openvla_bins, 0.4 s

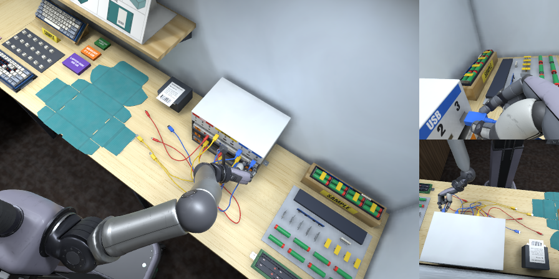R 149 92 1016, 49 -37 79, 78 60 -19, 3, tips 12 28 104, 13 51 106, 6 38 53, -8 36 47. Base. Camera 1130, 5 -45 -89

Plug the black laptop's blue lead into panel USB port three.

129 127 130 135 133 132 0 127 128 128 128 127 128 128 128 128 128 128 128 128 128 128
